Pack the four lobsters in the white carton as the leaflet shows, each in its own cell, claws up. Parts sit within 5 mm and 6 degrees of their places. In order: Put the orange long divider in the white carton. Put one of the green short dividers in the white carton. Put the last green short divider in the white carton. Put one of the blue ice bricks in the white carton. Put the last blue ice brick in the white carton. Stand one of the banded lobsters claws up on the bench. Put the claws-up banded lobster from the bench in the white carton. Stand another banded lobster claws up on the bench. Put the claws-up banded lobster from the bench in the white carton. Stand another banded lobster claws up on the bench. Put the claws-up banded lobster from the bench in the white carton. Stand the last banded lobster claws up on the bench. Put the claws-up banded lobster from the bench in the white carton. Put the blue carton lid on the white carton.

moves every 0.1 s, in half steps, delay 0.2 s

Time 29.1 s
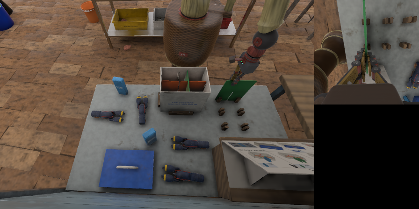C562 R604666370500600500497500400003e583503411

R499488502
R499470502
R499448502
R497432503
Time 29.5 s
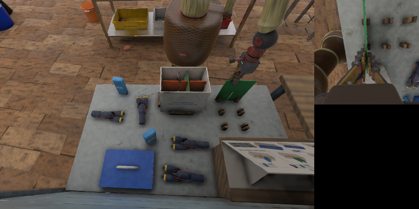C562 R604666370499600500497500400003e583503412

R497426503500502500500
R495424503500504500500
R492424501500510500500
R483424502502516501500
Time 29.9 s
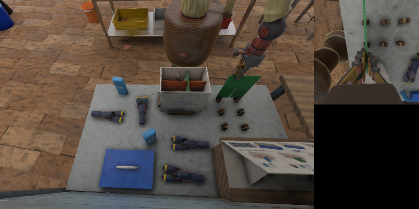C562 R604653371500600499496499400003e578493421

R472416506502526501500
R461402507500536500500
R454392509500544500500
R448386510500550500500
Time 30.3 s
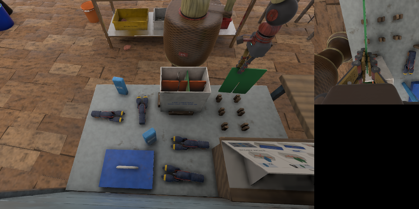C562 R601639371499600499485499401003e574486428

R446388510502552501500
R440390511502554501500
R430398511502556501500
R420404513502558501500
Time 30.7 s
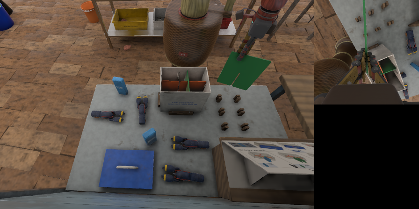C562 R589615373500600499450499413003e561474448

R406422515502558501500
R394444517502558501500
R383472519502556501500
R378492518500554503500
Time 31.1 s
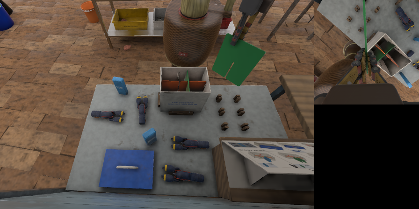C562 R573598375500600499421500439003e554470461

R377508519500552503500
R378514521500552503500
R384516520500548503500
R397518517500544503500
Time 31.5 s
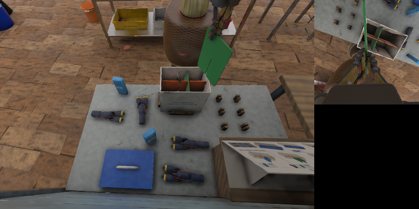C562 R549597378501600500404501472003e551470465

R419516515500534503500
R443512511500524503500
R468504508500514503500
R485502506
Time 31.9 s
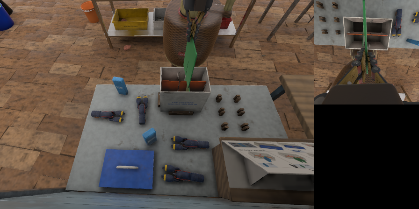C562 R531600380501600500400501498003e549470463

hold
hold
hold
R499510502
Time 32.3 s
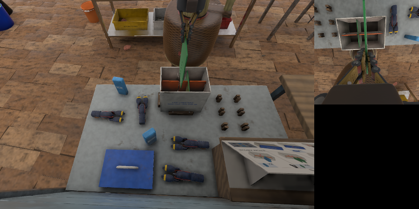C562 R527601381500600500400500504003e549470463

R499522502
R499538504
R499544504
R499550504
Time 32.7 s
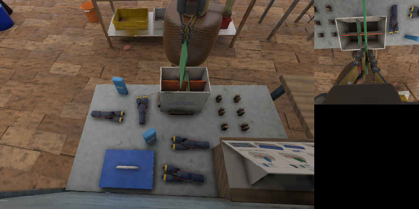C562 R527604381500600500400500504003e548471459

R499550504
R499562504
R497572503
R497590503499500502500
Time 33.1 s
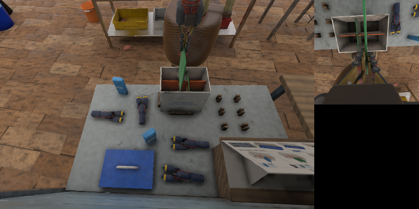C562 R527615381500600501400500504003e546474452

R499600504
R499606504
R499606504
R499608504
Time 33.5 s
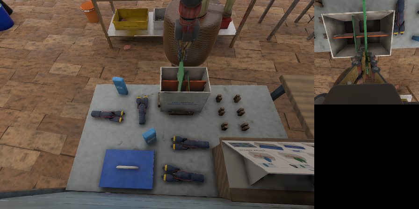C562 R527634381499600501400499504003e542481437

R499604504
R499588504
R499566504
R499544504
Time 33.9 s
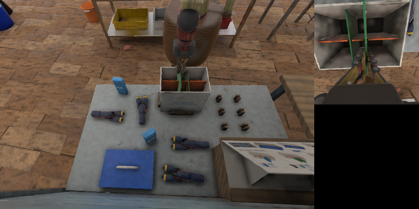C562 R527654381499600501400499504003e539490424

R499528504
R497514503
hold
hold
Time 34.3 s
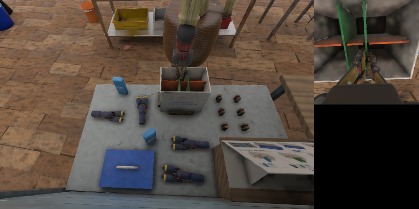C562 R527665381499600500400499504003e537498415

hold
R500498503500500500540
hold
hold
hold
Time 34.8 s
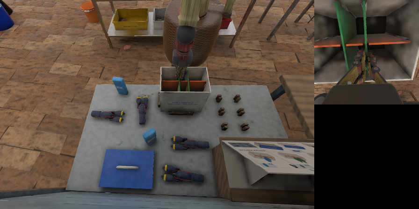C562 R527665381499600500400499504003e537498415

hold
hold
hold
hold
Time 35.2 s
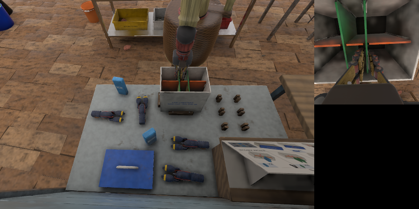C562 R527666381499600500400499504022e537498415

hold
hold
hold
hold
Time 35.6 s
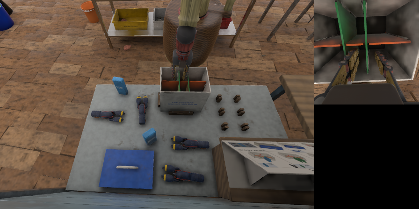C562 R527665381499600500400499504046e537498415

R497486503
R499466502
R493436502500498500500
R488408503500494500500
R458410507500482500500
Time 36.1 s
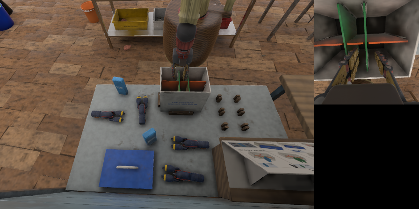C562 R527660381499600500400499503046e538494420

R414438511500464500500
R378472515501452498500
R362492512501446498500
R362500512500444500500
